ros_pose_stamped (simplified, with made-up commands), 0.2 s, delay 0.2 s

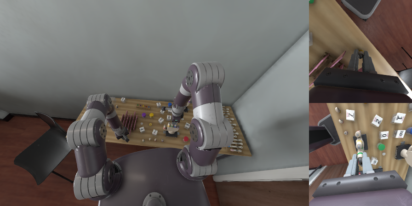R 344 -204 217, 0 0 -100, 97 -25 0, 16. L 355 194 22, 0 0 -100, -39 92 0, 17. Base. Camera 16 -10 899, 60 -9 -79, -15 -99 0
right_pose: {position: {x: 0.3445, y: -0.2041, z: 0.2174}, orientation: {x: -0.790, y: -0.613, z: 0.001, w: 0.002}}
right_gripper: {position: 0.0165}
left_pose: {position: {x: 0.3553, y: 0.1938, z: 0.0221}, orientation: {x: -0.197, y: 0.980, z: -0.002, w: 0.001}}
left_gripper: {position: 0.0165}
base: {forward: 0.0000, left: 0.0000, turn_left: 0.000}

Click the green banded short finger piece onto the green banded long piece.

right_pose: {position: {x: 0.3431, y: -0.2043, z: 0.2078}, orientation: {x: -0.790, y: -0.614, z: 0.003, w: 0.003}}
right_gripper: {position: 0.0001}
left_pose: {position: {x: 0.3556, y: 0.1936, z: 0.0222}, orientation: {x: -0.197, y: 0.980, z: -0.001, w: 0.001}}
left_gripper: {position: 0.0000}
